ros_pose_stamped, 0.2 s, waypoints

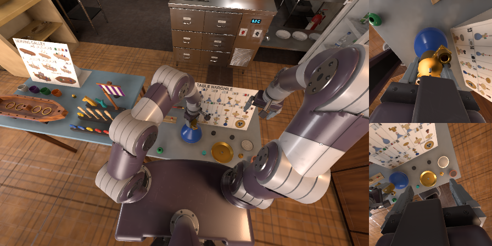R 378 -318 396, 13 -5 -99, -36 -93 0, 94. L 432 -29 191, 0 -1 -100, 72 -70 0, 56. Base. Camera 8 1 931, 49 2 -87, 4 -100 0
right_pose: {position: {x: 0.3783, y: -0.3179, z: 0.3963}, orientation: {x: 0.980, y: -0.185, z: 0.068, w: 0.012}}
right_gripper: {position: 0.0940}
left_pose: {position: {x: 0.4321, y: -0.0293, z: 0.1913}, orientation: {x: 0.921, y: 0.389, z: -0.002, w: 0.003}}
left_gripper: {position: 0.0555}
base: {forward: 0.0000, left: 0.0000, turn_left: 0.000}

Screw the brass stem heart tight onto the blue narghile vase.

right_pose: {position: {x: 0.3784, y: -0.3181, z: 0.3962}, orientation: {x: 0.980, y: -0.185, z: 0.069, w: 0.013}}
left_pose: {position: {x: 0.4321, y: -0.0302, z: 0.1864}, orientation: {x: 0.928, y: 0.373, z: -0.003, w: 0.002}}
left_gripper: {position: 0.0455}
base: {forward: 0.0002, left: 0.0001, turn_left: 0.000}
